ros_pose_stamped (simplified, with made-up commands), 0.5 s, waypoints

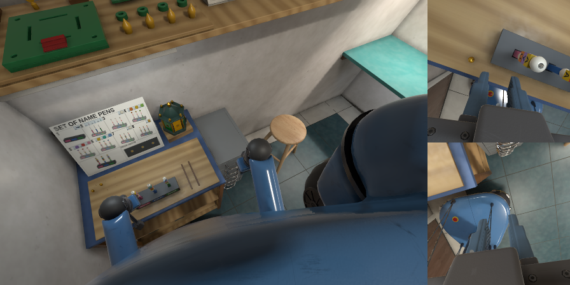R 311 -250 199, 10 0 -100, 0 -100 0, 28. L 353 244 118, 23 6 -97, 28 -96 1, 28. Base. Camera 92 -24 927, 47 -18 -87, -35 -94 0
right_pose: {position: {x: 0.3115, y: -0.2501, z: 0.1986}, orientation: {x: -0.999, y: 0.001, z: -0.049, w: 0.001}}
right_gripper: {position: 0.0277}
left_pose: {position: {x: 0.3531, y: 0.2443, z: 0.1179}, orientation: {x: -0.983, y: -0.140, z: -0.121, w: 0.012}}
left_gripper: {position: 0.0285}
base: {forward: 0.0000, left: 0.0000, turn_left: 0.000}

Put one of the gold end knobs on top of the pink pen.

right_pose: {position: {x: 0.3117, y: -0.2497, z: 0.1985}, orientation: {x: -0.999, y: 0.001, z: -0.049, w: 0.000}}
left_pose: {position: {x: 0.3496, y: 0.3007, z: 0.0492}, orientation: {x: -0.953, y: -0.303, z: -0.003, w: 0.002}}
base: {forward: -0.0001, left: 0.0001, turn_left: 0.000}
